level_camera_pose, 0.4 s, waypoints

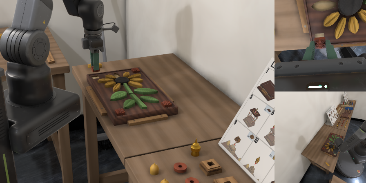R -166 602 1478, 0 100 0, 34 0 -94, 27. Camera 679, 0 44 90, 100 0 0
R459650619500600500534500406027

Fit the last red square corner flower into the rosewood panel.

R458654620500600501534500406021
